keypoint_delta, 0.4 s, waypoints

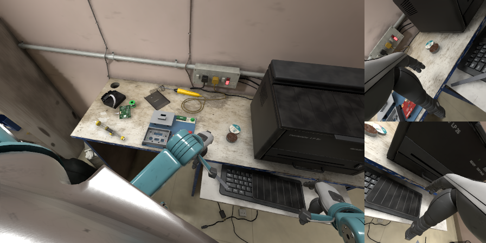R 381 558 106, 0 100 0, 52 0 85, 96, tips 15 -12 123, 21 106 124, 4 106 125. L 73 555 271, 0 100 0, -52 0 -85, 96, tips 15 12 123, 21 -106 124, 4 -106 125. Base. Head 31 53. Camera 626, 0 80 60, 100 0 0

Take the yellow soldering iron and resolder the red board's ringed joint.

R500500500 L498497512505501510494499495t500490501i500510501m500511500 B500500500 E500500
